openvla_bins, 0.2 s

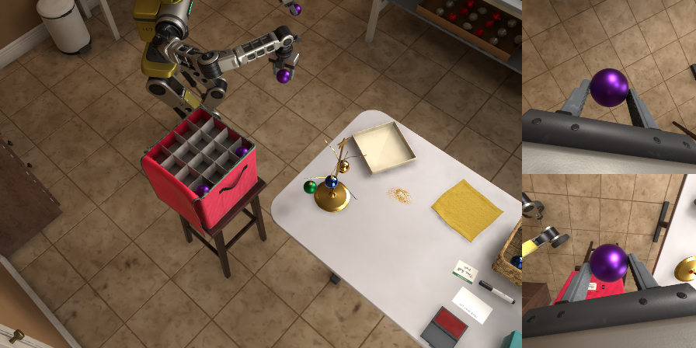R 92 -408 1972, 3 49 87, 90 36 -24, 59. L 167 -838 2441, 42 40 81, 12 86 -49, 59. Base. Camera 2569, -3 -49 -87

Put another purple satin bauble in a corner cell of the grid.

128 128 128 128 128 128 129 128 128 128 128 128 128 130 130 128 122
